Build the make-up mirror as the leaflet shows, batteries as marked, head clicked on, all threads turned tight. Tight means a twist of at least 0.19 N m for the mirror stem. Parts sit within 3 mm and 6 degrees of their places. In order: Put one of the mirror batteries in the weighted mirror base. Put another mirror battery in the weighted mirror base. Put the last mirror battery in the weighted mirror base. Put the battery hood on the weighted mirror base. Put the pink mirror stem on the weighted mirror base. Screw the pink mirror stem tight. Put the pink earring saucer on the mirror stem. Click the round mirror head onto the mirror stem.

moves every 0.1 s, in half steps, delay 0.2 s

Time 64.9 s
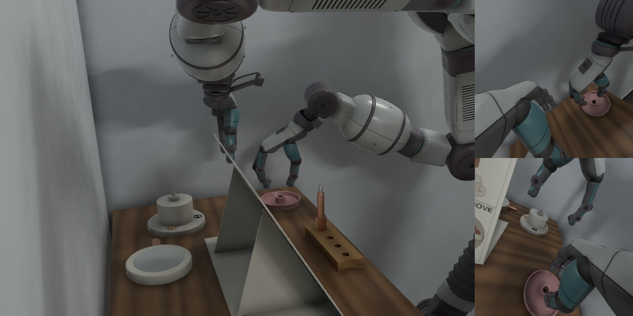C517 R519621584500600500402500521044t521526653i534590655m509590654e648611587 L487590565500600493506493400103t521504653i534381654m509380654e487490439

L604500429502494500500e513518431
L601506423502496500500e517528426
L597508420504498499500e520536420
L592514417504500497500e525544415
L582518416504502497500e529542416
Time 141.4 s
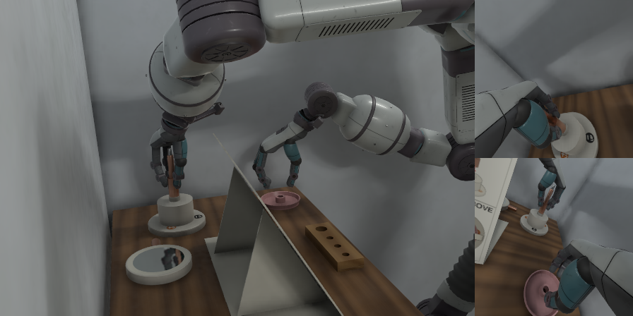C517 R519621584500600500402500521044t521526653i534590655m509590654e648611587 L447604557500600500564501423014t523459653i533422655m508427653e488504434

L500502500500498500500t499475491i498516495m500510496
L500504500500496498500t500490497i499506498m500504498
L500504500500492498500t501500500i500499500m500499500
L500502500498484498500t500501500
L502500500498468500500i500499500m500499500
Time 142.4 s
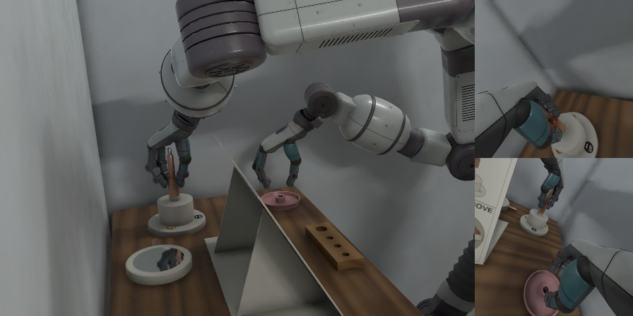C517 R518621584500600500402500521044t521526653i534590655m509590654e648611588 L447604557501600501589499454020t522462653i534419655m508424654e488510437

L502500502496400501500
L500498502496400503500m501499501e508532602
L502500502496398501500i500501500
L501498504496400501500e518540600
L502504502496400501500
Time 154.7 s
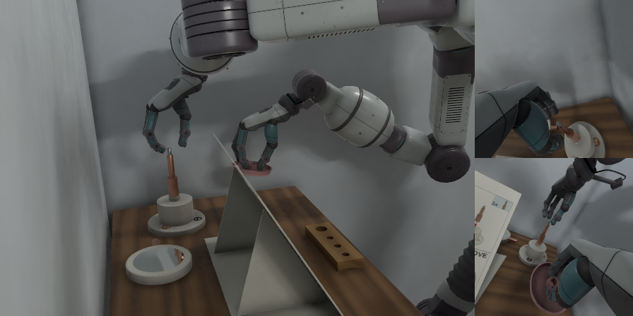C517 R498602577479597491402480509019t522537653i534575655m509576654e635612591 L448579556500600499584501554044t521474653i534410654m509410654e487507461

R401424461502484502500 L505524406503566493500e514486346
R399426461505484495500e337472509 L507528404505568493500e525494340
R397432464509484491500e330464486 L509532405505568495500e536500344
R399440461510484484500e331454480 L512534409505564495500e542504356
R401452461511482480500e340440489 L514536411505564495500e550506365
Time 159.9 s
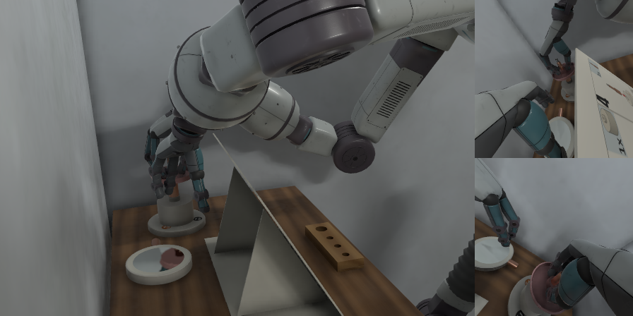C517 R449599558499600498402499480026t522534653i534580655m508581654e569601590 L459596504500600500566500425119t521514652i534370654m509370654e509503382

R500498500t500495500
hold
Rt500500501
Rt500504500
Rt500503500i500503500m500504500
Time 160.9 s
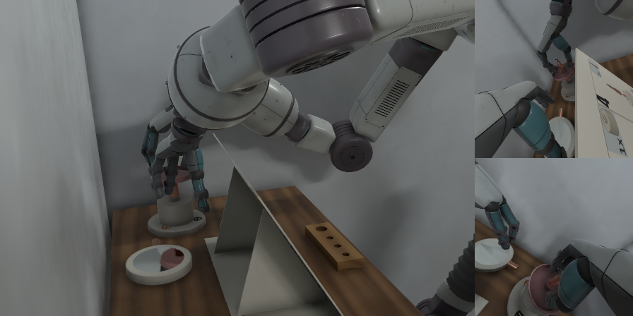C517 R449595558499600498402498479044t521526653i534590655m509590654e568600591 L459596504499600500566500425119t521514652i534370654m509370654e509503382

R509410505498502502500
R537444514498504512500e520504523
R576488531494506527500e604534558
R603526538493506533500e665546583 L502500502
R610540541492508528500e677540571
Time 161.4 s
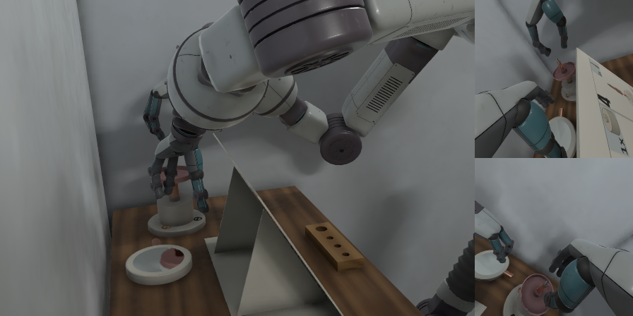C517 R454576560492600497402491481044t521526653i534590655m509591654e562596594 L458597504500600500566500425119t521514652i534370654m509370654e509502382

R608552540491508520500e679520571
R607566536494510511500e679512555
R607574536495514505500
R607580538495516497500
R603582538496518488500
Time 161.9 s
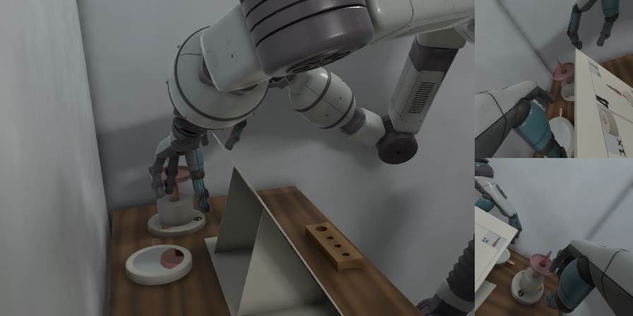C517 R481588570472596493405471490044t521526653i534590655m509591654e606604612 L459596504499600500566500425119t521514652i534370654m509370654e509503382

R599584537499520482500
R592586534503522477500
R584586531504524471500
R575580527503522469500
R558564521504518473500
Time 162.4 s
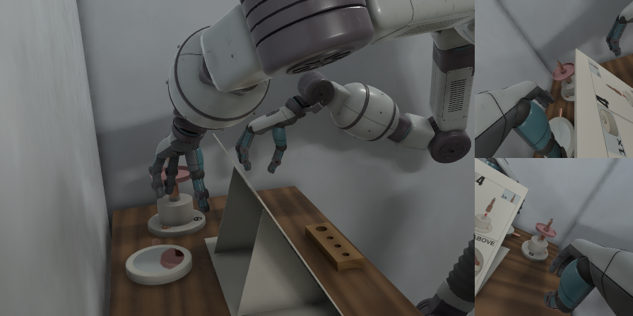C517 R508610580483598495402483508044t521526653i534590655m509591654e643604609 L459596504499600500566500425119t521514652i534370654m509370654e509503382

R539546514505514479500
R519524507504508487500
hold
hold
hold
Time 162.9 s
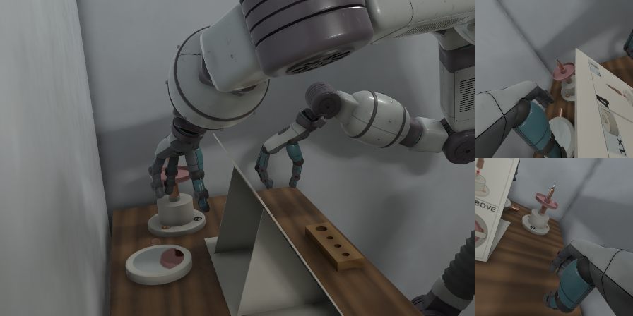C517 R520622584500600499402500520044t521526653i534590655m509591654e651604604 L459596504499600500566500425119t521514652i534370654m509370654e509503382

hold
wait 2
B504501500
B516505500
R498502500500500498500 B529510500
B536513500
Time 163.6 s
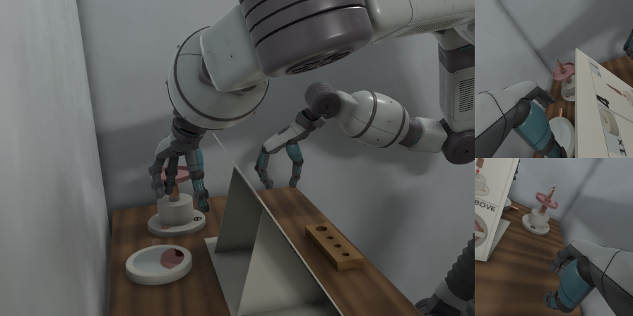C517 R520622584500600499402500520044t521526653i534590655m509591654e650604604 L459596504499600500566500425119t521514652i534370654m509370654e509503382

B531511500
B518506500
hold
hold
hold
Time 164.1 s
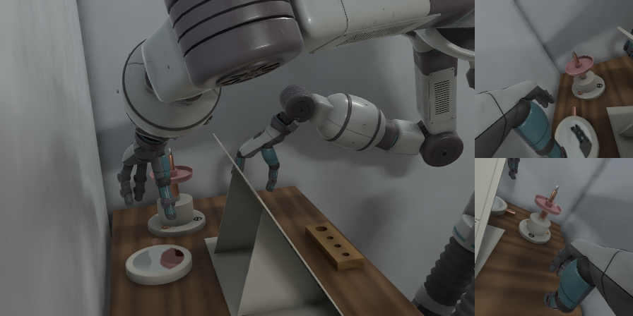C517 R503623581502600499402502520044t521526653i534590655m509591654e635604602 L441598501501600500566500425119t521514652i534370654m509370654e494503379

hold
hold
hold
hold
hold
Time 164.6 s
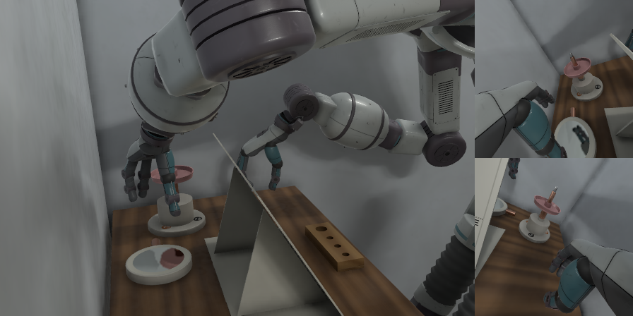C517 R505622581501600499402501520044t521526653i534590655m509591654e636604602 L444597502500600500566500425119t521514652i534370654m509370654e495503379

hold
hold
Li500499500
Lt500506497i499492496m499495498
Lt498516492i498478488m499486492
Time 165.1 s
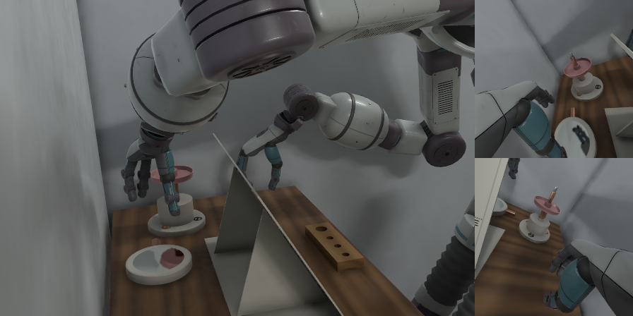C517 R506622581501600499402501520044t521526653i534590655m509591654e636604602 L444596502499600500566500425119t521514652i534370654m509370654e495503379

Lt498524485i497475482m498482487
Lt500523483i497476481m497476480
Lt500515486i498487486m498483485
Lt502507492i499494492m499489491
Lt501503496
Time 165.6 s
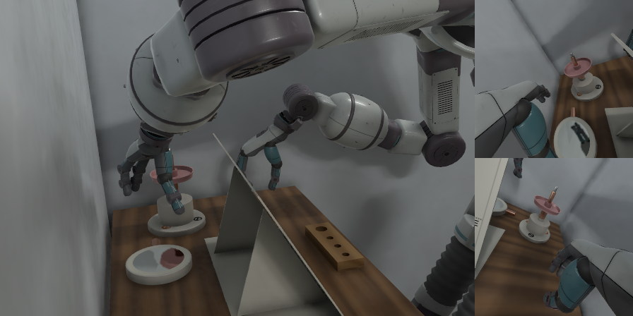C517 R505622581501600499402501520044t521526653i534590655m509591654e635604602 L444596502499600500566500425119t520537639i531347639m507351641e494503379

hold
hold
L500526500t500497502i500503503m500503503
L500552502t500493505i500507506m500506506
L502572502t500491509i500510509m500509508
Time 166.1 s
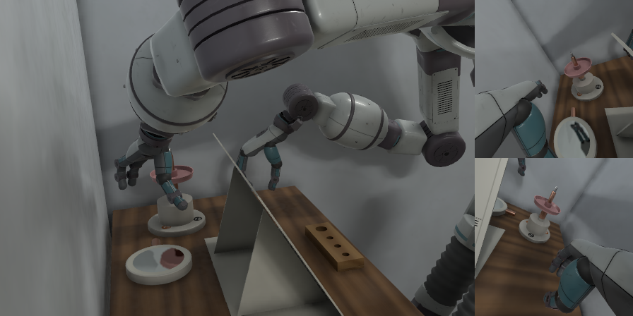C517 R505622581501600499402501520044t521526653i534590655m509591654e635604602 L444597502499600500566501425119t521544630i530341631m506340632e494503379

L500572500t500493508i500505505m500505505e498542511
L502574500t500497504i500504504m500505504e498542512
L502570502t500497502i500503502e498542512
L502560502t500499500i500502501m500501500e500540510
L500546500t500497502i500504502m500502501e501532506
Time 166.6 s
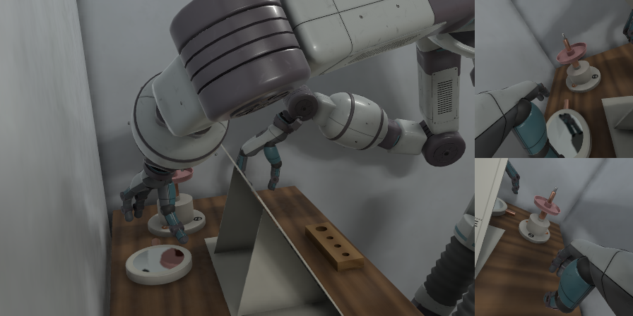C517 R505622581501600499402501520044t521526653i534590655m509591654e635604602 L444613502500600500566500425119t521535639i530349639m506349640e493512382

L500524500t500501500i500500501m500501501e501516504
Lt500501499i500501500m499500500e500506500
Lt500496502i500504502m500502501
Lt500499500i500499499m500500501
Lm500500501
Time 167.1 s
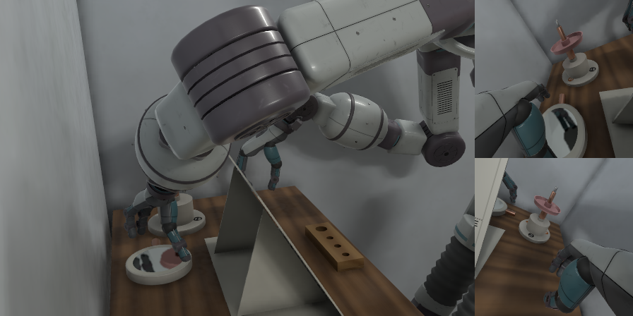C517 R505622581501600499402501520044t521526653i534590655m509591654e635604602 L444623502499600500566500425119t521533640i530353641m506351642e493519384

Li500497499m500499500
hold
hold
L494502499502498500500
L489506498
L493510497
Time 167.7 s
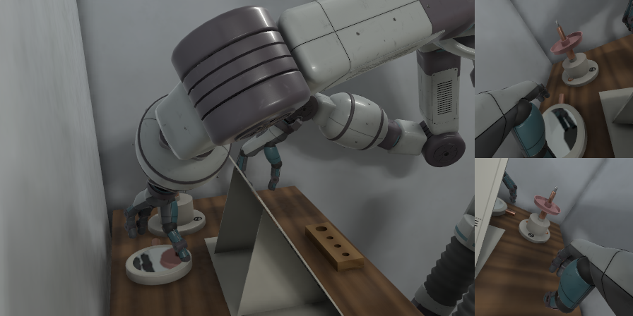C517 R505622581501600499402501520044t521526653i534590655m509591654e635605602 L444623502499600500566500425119t522530642i530352641m506351642e493519384

L498512500
L500522500
L500532500
L500534500e498516511
L500528500
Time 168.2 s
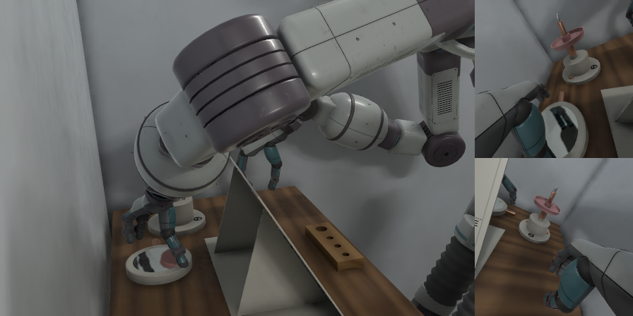C517 R505622581501600499402501520044t521526653i534590655m509591654e635605602 L443627502500600501567501426119t522530642i530352641m506351642e493521384

L500514500
hold
L500500500
hold
hold
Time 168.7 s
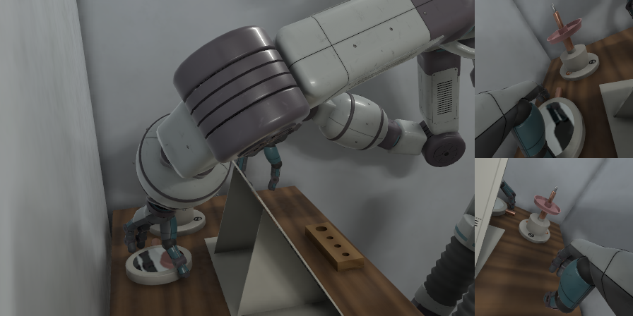C517 R505622581501600499402501520044t521526653i534590655m509591654e635604602 L443632502500600501567501426119t522530642i530352641m506351642e493524386

hold
Lt500496503i500504503m500504503
Lt500495503i500506504m500505504
Li500506504m500505504
Lt500498501i500505504m500506504
Li500504503m500506503
Li500505503m500506503
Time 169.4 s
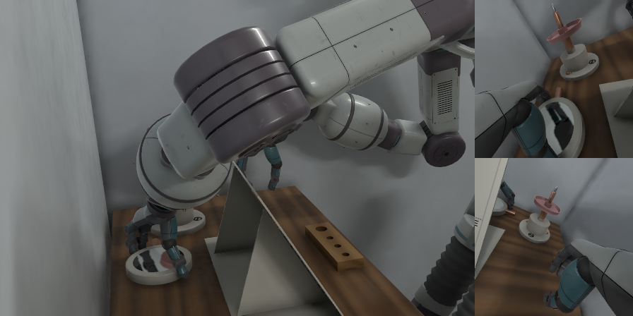C517 R505622581501600499402501520044t521526653i534590655m509591654e635604602 L443632502500600501567501426119t522526644i529357645m506356646e493524386

Lt500498501i500506503m500505503
Lt500497502i501505503m500504503
Lt500496503i501504503m500504503
Lt500501500i500498499m500505503
Lt500499500i500501500m500501500
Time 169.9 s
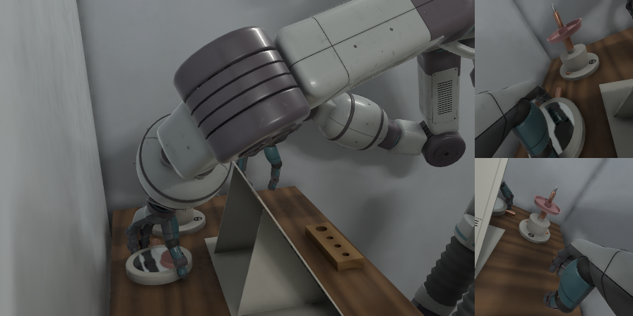C517 R505622581501600499402501520044t521526653i534590655m509591654e635604602 L443632502500600501567501426119t521524646i530364650m506364651e493524386

Lt500487504i500509503m500504500
Lt500473507i499518506m500508501
Lt500465507i499524506m500513502
L498490500498502500500
L498472498492506503500t500466506i499526506m500515502
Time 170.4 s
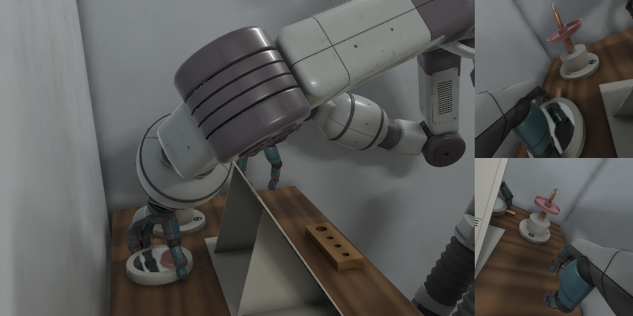C517 R505622581501600499402501520044t521526653i534590655m509591654e635604602 L443632502500600501567501426119t521521647i530365651m506365652e493524385

L491448497486518504500e483446509
L487428494478532499500e473420520
L486412502472544500500
L493400521471552507500
L500392538470554515500
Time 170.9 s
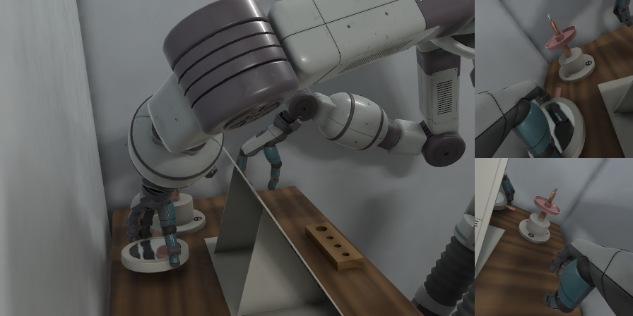C517 R505622581501600499402501520044t521526653i534590655m509591654e635604602 L441623500498600491557494418119t522520648i530365651m506365652e490514387

L506394552472554525500e471406557
L509398559474552530500e475412561
L512402563473550535500e478418566
L515406567474548539500e482420568
L519414568474546539500t498468504i499528506m501517502e485424571
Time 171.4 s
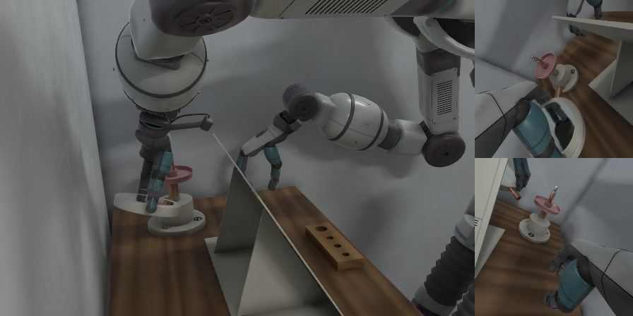C517 R505622581501600499402501520044t521526653i534590655m509591654e635605602 L441596509472592473517477404119t522519649i530364650m506365652e482489400

L517418568474544541500e488428577
L516422566472542541500
L517426566472542543500
L517430568472542543500t497470504i499529507
L519436568472540543500e504434592
